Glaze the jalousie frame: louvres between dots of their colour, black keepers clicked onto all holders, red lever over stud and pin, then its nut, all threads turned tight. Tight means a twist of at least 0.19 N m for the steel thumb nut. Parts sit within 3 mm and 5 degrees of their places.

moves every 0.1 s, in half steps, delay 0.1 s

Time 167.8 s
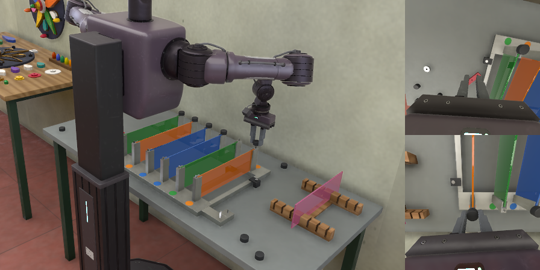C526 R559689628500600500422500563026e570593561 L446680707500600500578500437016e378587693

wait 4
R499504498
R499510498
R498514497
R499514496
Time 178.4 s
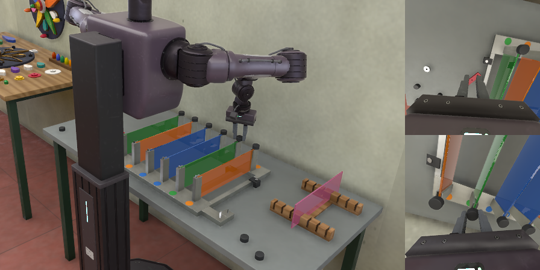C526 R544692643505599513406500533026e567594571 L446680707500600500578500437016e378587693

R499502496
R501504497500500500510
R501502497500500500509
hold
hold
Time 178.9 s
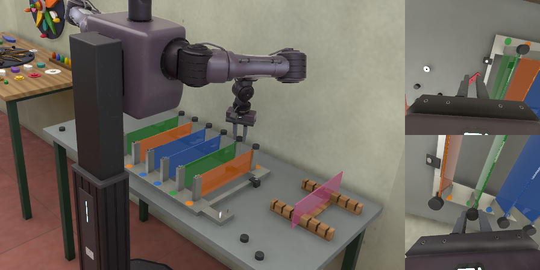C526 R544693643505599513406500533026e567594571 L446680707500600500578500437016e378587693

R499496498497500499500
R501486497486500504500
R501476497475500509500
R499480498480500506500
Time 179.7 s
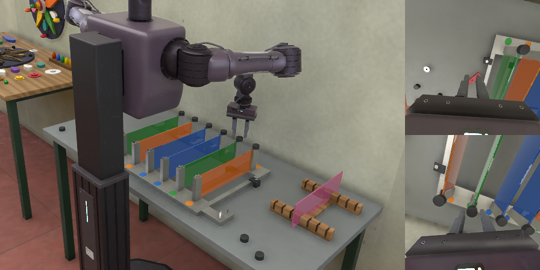C526 R544689643500600500405501533035e565592578 L446680707500600500578500437016e378587693

hold
hold
R499500498
hold
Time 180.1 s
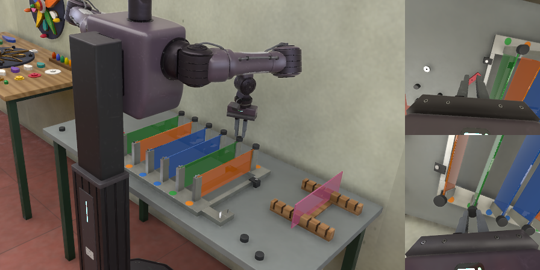C526 R544689643500600499405501533016e565592578 L446680707500600500578500437016e378587693

R501500497
R501510497
R499520496e497506509
R499522496
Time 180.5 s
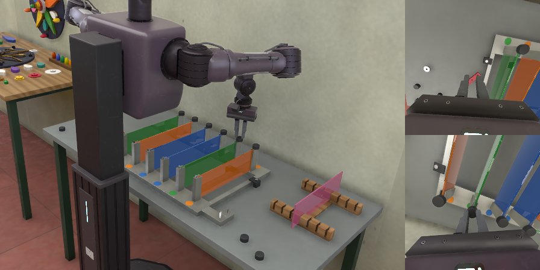C526 R544690643500600500405501533016e565593578 L446680707500600500578500437016e378587693

R499530496
R499532496
hold
R499520496 L503500501
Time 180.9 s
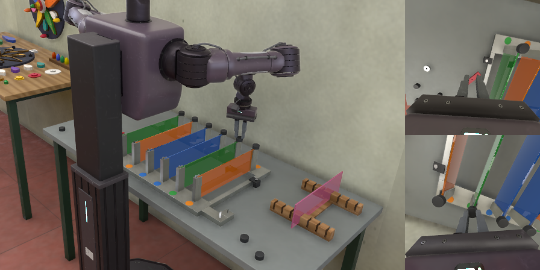C526 R544690643501600500405501533016e565593579 L446680707500600500578500437016e378587693

R499506496
R499504496
hold
hold
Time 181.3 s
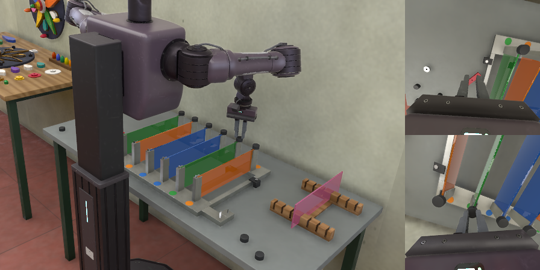C526 R544690643500600499405501533016e565593579 L446680707500600500578500437016e378587693

hold
R501484494
R506464487e503468491
R516454466e512452468
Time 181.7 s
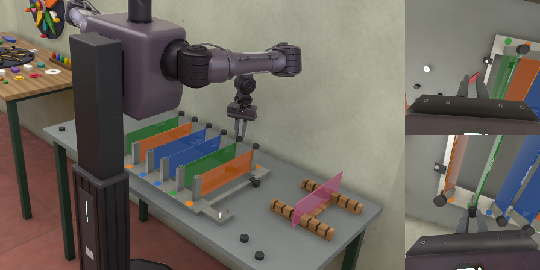C526 R544688643500600499405501533016e565592578 L446680707500600500578500437016e378588693

R525458443e516462448
R536474421e521480424
R546488407e520492410
R550496402e517498398
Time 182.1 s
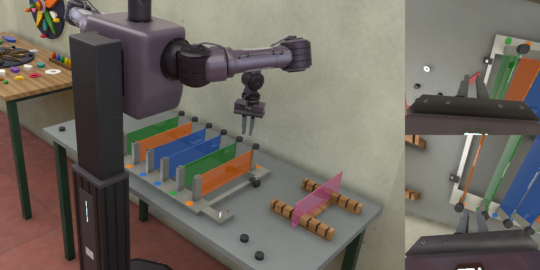C526 R551681629501600500405501533016e569584566 L446680707500600500578500437016e378587693

R549498400e508498399
R548498401500500500500e499500397
R549496403e492504400
R548496401e484506403
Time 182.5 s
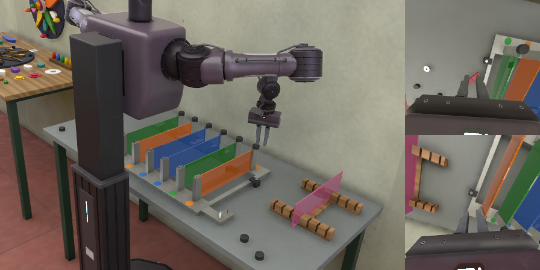C526 R562680608500600500405500533016e570584542 L446680707500600500578500437016e378587693

R549496403
R544496414
R535498426
R524498449
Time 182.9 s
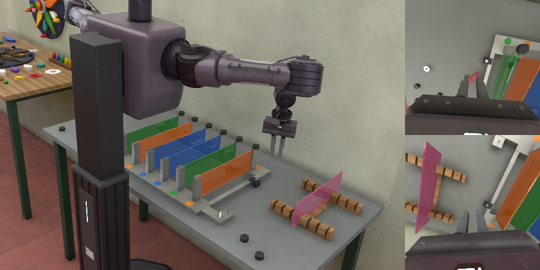C526 R571680588500600500405500533016e565586520 L446680707500600500578500437016e378587693

R513498470
R506498487
hold
hold
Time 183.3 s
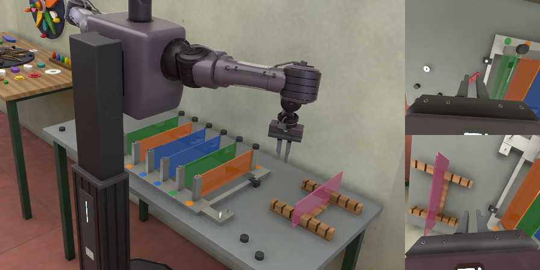C526 R574680582500600500405500533016e562588513 L446680707500600500578500437016e378587693

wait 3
L499498498
hold
hold
B496500500
B485501500
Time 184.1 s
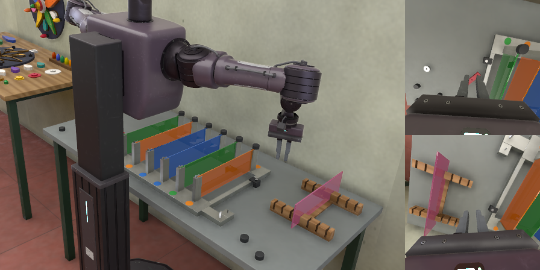C526 R574680582500600500405500533016e562588513 L446680707500600500578500437016e378587693

R496498498 L497498495 B471503500
B457504500
B448504500
B444505500
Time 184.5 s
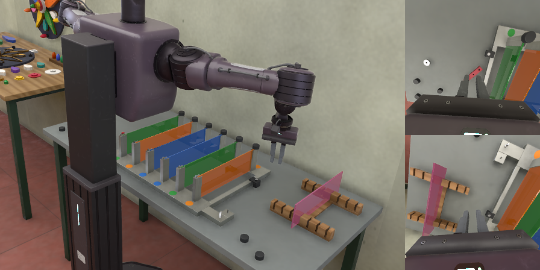C526 R566680575500600500405500533016e553588505 L438680700500600500578500437016e368587685

B446505500
B453504500
B464503500
B478502500
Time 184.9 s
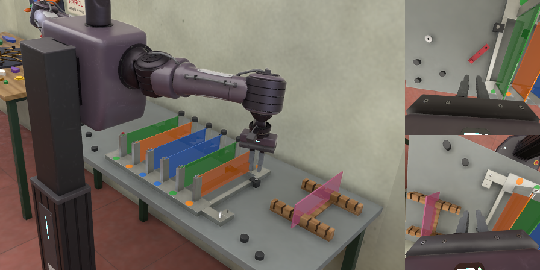C526 R547679558501600500406501533016e535588490 L419679683501600500578500437016e351587670

B492501500
hold
hold
hold
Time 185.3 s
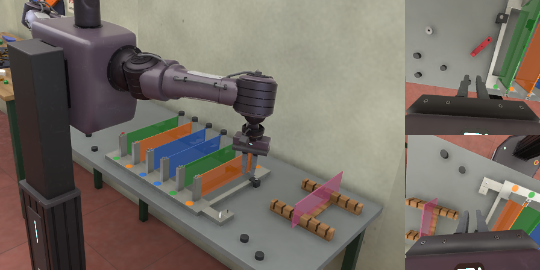C526 R543680555500600500405500533016e531588487 L415680680500600500578500437016e347587666

hold
hold
hold
hold
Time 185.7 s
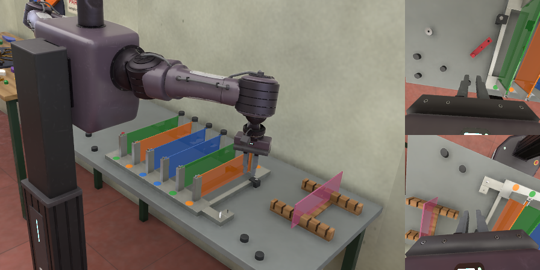C526 R543680555500600500406500533016e531588487 L415680680500600500578500437016e347587666

hold
hold
L479506504500500500529
L453516512
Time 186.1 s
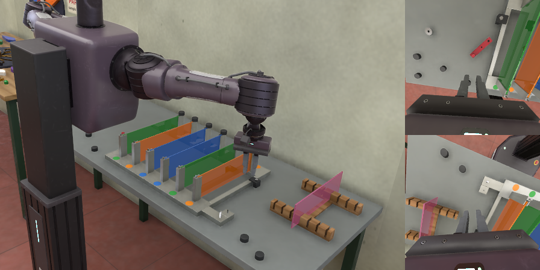C526 R543680556500600500406500533016e531588487 L415680680500600500578500437016e347587666

L428528521
L412534530
L404538532
L404538532
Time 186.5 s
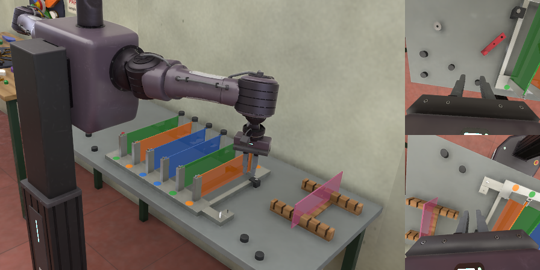C526 R543680555500600500406500533016e531588487 L401685685500600500578500437041e337591659

L404538532
L406538531
L404538529
L406538531
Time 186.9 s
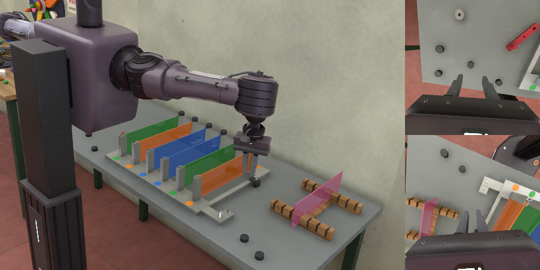C526 R543680555500600500406500533016e531588487 L380694693500600500578500437045e327595650

L408540532
L413542528
L428540521
L444536517
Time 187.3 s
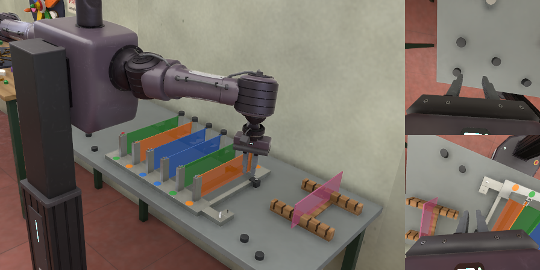C526 R543680555500600500406500533016e531588487 L359704700500600500578500437045e325595647

L463526513
L477516505
hold
L499500498
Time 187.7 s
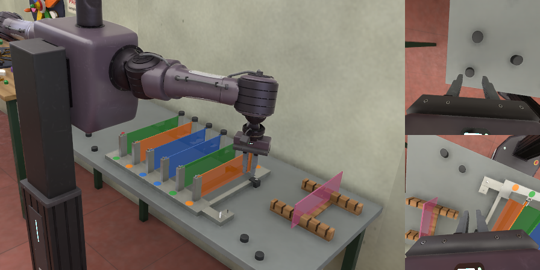C526 R543680556500600500406500533016e531588487 L350710703500600500578500437045e327594649

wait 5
L501498497
hold
hold
L497510499
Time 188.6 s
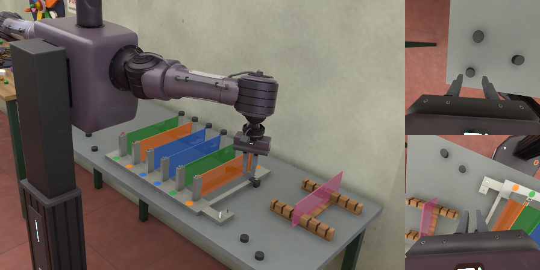C526 R543680556500600500406500533016e531588487 L350711703500600500578500437045e327594649

L497526502
L495540503
L495544503500500500460
L497534499500500500460
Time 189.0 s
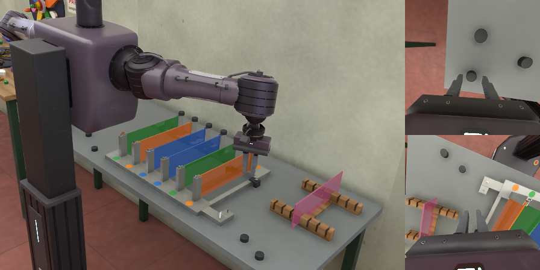C526 R543680556500600500406500533016e531588487 L349717704500600500578500437045e330594653

L498518497500500500460
L499506496500500500460
L501500497
hold
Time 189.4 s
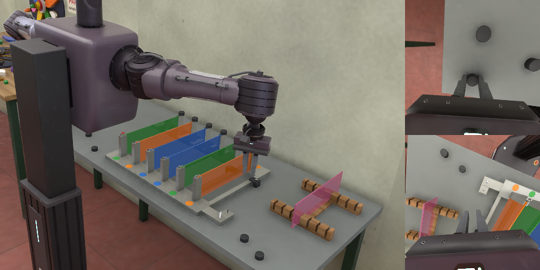C526 R543680555500600500406500533016e531588487 L349721704500600500578500437026e334595657

hold
hold
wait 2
L511486491
L525474479
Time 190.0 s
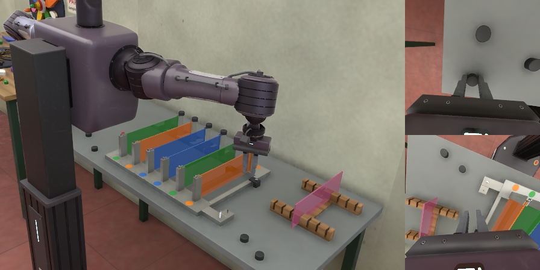C526 R543680555500600500406500533016e531588487 L349721704500600499578500437026e334595657

L542462462500502500500
L560454449e472492473
L571456441500502500500e480492480
L576462438500502500500e488496489
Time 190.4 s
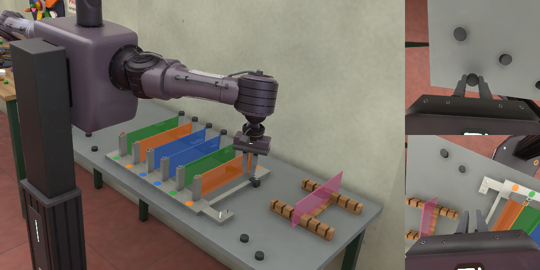C526 R543679556500600500406500533016e531587487 L360713695500600500577500436026e328594651

L577464435500502500500e492496496
L579464434500504500500e500498500
L579464434
L578462437500502500500
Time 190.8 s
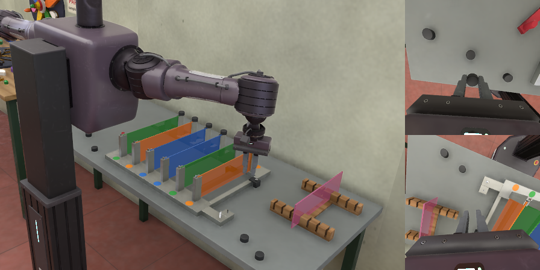C526 R543680555500600500406500533016e531588487 L378705681500600500575500434026e326593648

L578464437
L578466437499504498500
L577464435
L577464435498502501500
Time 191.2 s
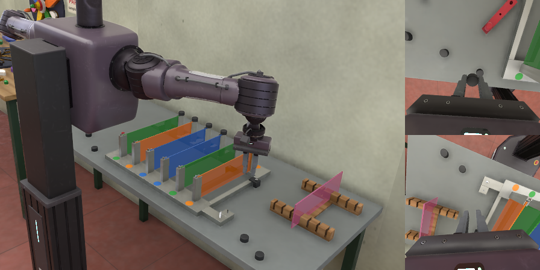C526 R543680555500600500406500533016e531588487 L395697667500600500574500433026e330593653

L580466435498502501500
L578468437500502500500e580496560
L576474438500502500500e590490560
L570482442500502500500e598496550
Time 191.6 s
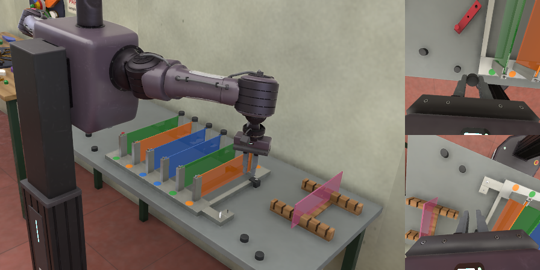C526 R543680555500600500406500533016e531588487 L413690653500600500573501432026e343593664

L558494450499502498500e588500535
L546502460499502498500
L530504473
L518502483
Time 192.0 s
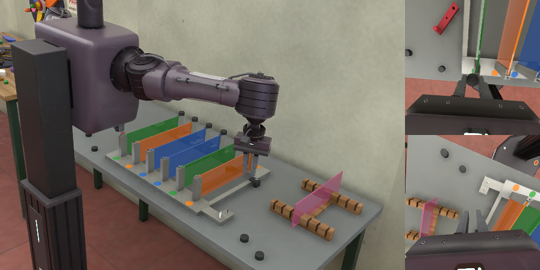C526 R543680555500600500405500533016e531588487 L425689643500600500572500430026e362593673

L507502493
hold
L497500499
hold
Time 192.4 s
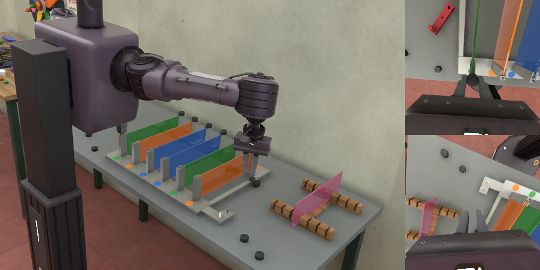C526 R543680555500600500406500533016e531588487 L427689641500600500572500431026e366593674

hold
hold
hold
L496500501
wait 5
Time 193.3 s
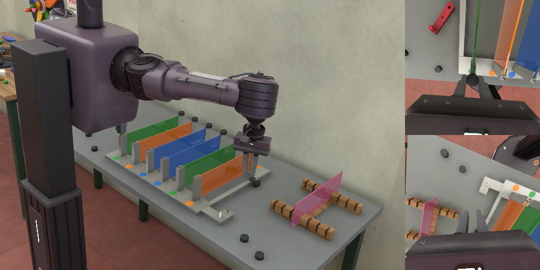C526 R543680555500600500406500533016e531588487 L426689642500600500572500431026e366593674

hold
L498504501
L500510500
L500514500
L498512501
L497508499
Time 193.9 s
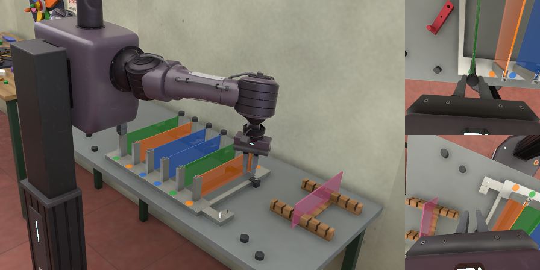C526 R543680555500600500406500533016e531588487 L427691642500600500572500430026e367594674

hold
hold
hold
L497500499
L497504499500500500510
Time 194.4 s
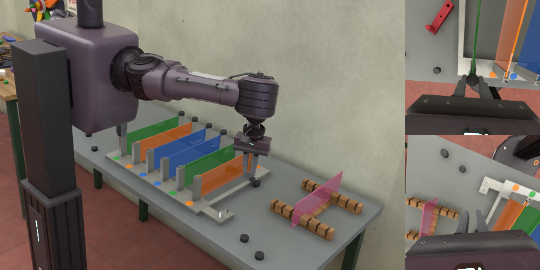C526 R543680555500600500406500533016e531588487 L427693642500600500572500430026e367595674

L497504499500500500509
hold
hold
hold
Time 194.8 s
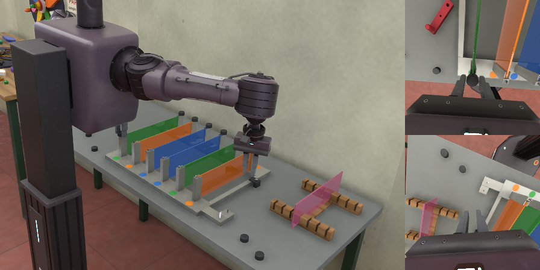C526 R543680555500600500406500533016e531588487 L426693642500600500572500430036e367595674

hold
L499496498
L499482498
L496472498
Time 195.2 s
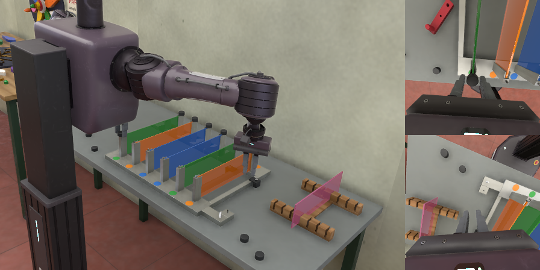C526 R543680555500600500406500533016e531588487 L426693642500600500572500430035e367595674

L496480498
hold
hold
L498500501500500500481
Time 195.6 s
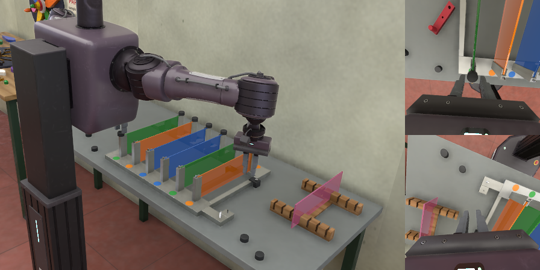C526 R543680555500600500406500533016e531588487 L426689642500600500572500431035e366594674

hold
hold
hold
hold
hold
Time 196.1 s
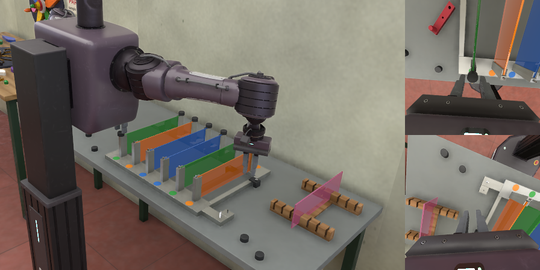C526 R543680555500600500406500533016e531588487 L426689642500600500572500430028e366594674

L499500498
L499510498
L497520499
L497522499
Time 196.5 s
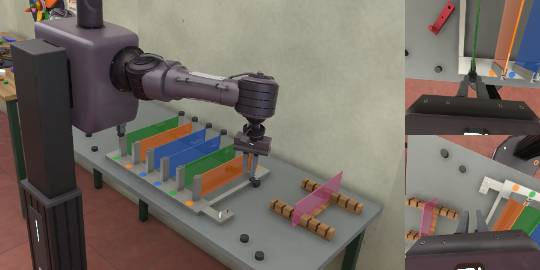C526 R543680555500600500406500533016e531588487 L426690642500600500572500431016e366594674

L497526499
L497530499
hold
L497518499
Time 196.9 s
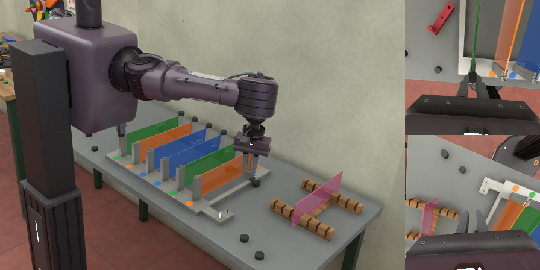C526 R543680555500600500405500533016e531588487 L426690642500600501572500430016e366594674

L497506499
L497502499
hold
hold
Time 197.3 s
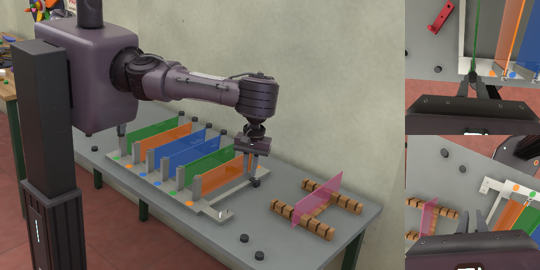C526 R543680555500600500405500533016e531588487 L426690642500600500572500430016e366594674

hold
L495484503
L491466508500500500529
L475456524
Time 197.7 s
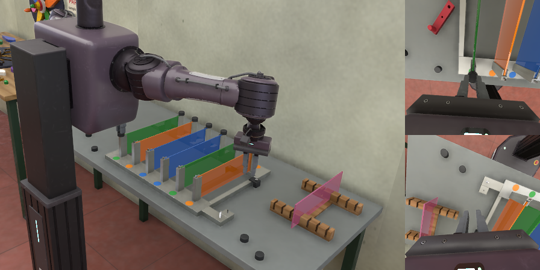C526 R543680555500600500406500533016e531588487 L426689642500600500572500430016e365594674

L458460542
L443476562
L431494574
L431510577
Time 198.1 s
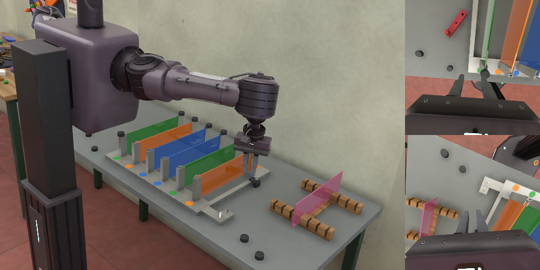C526 R543680555500600500406500533016e531588486 L418681651500600500572500430045e350591668

L433522576
L435538572
L438548570
L439552567
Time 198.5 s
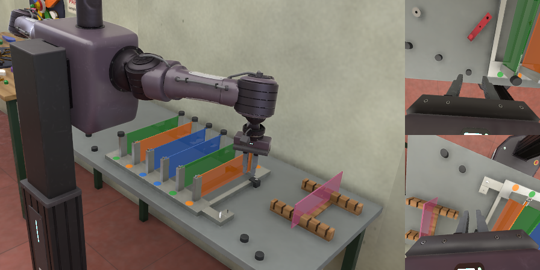C526 R543680555500600500406500533016e531588487 L404686668500600499572500431045e335593658

L439554567
L439556567
L442554565
L451550554
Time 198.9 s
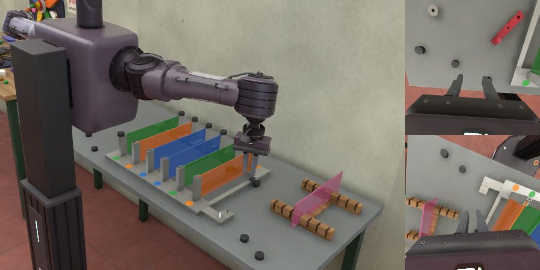C526 R543680555500600500406500533016e531588487 L390699683500600499572500430045e332594655

L463544541
L478534524
L491522508
L497510499
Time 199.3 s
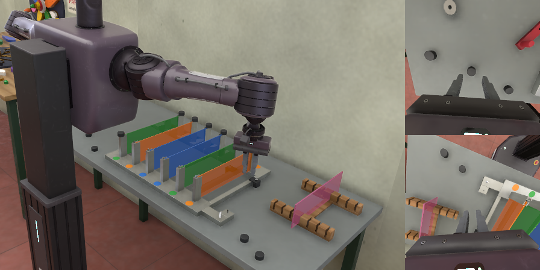C526 R543680556500600500406500533016e531588487 L382709693500600499572500430045e334595657

L501502497
hold
hold
hold
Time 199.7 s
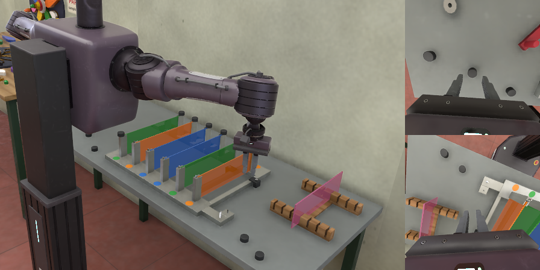C526 R543680555500600500406500533016e531588487 L382710693500600500572500430045e335595658

hold
hold
L501498497
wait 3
L499512498
L499528498
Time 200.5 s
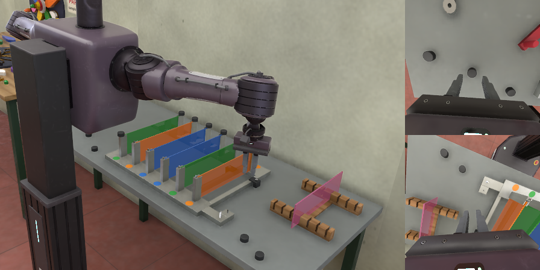C526 R543680555500600500406500533016e531588487 L382711693500600500572500430045e335595658

L498542497
L497546499500500500460
L497534499500500500460
L499518498502500499460
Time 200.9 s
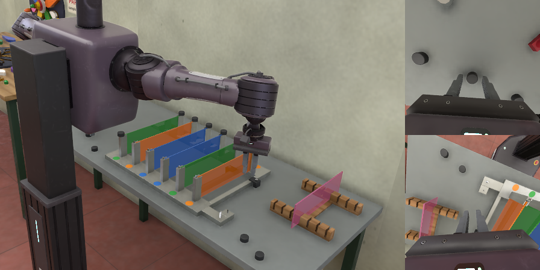C526 R543680556500600500406500533016e531588487 L381720693500600499572500430045e339597661

L501506497502500499460
hold
hold
hold
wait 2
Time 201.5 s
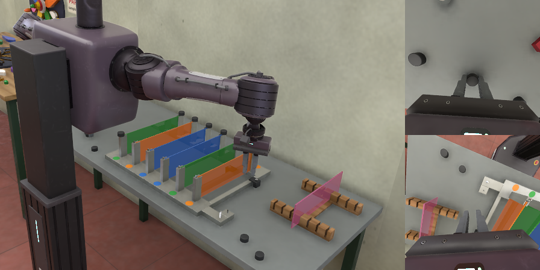C526 R543680555500600500406500533016e531588487 L382721693500600500572500430026e340598662

L507484488
L521466477
L537450461
L552440444
